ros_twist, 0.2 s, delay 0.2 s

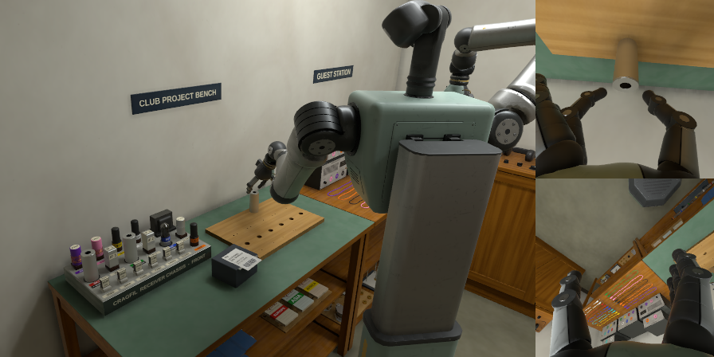R 416 -340 500, 0 0 -100, 0 100 0, 126, tips 0 -75 145, 23 74 147, 0 74 147, -23 74 147. L 739 305 134, 38 32 -87, -66 75 -1, 52, tips 0 36 145, 23 -102 129, 0 -34 146, -23 -101 131. Base. Camera -843 501 845, 91 -14 -38, -14 -99 4

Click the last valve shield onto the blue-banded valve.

right_twist: {linear: {x: 0.000, y: 0.000, z: 0.000}, angular: {x: 0.00, y: 0.00, z: 0.00}}
right_gripper: {position: 0.126}
right_thumb: {thumb_x: 0.000, thumb_y: 0.000, thumb_z: 0.000}
right_index: {index_x: 0.000, index_y: 0.000, index_z: 0.000}
right_middle: {middle_x: 0.000, middle_y: 0.000, middle_z: 0.000}
right_ring: {ring_x: 0.000, ring_y: 0.000, ring_z: 0.000}
left_twist: {linear: {x: -0.005, y: -0.006, z: -0.037}, angular: {x: 0.00, y: 0.00, z: 0.00}}
left_gripper: {position: 0.053}
left_thumb: {thumb_x: 0.000, thumb_y: -0.006, thumb_z: 0.000}
left_index: {index_x: 0.000, index_y: 0.000, index_z: 0.000}
left_middle: {middle_x: 0.000, middle_y: 0.000, middle_z: 0.000}
left_ring: {ring_x: 0.000, ring_y: 0.000, ring_z: 0.000}
cmd_vel: {linear: {x: 0.000, y: 0.000}, angular: {z: 0.00}}
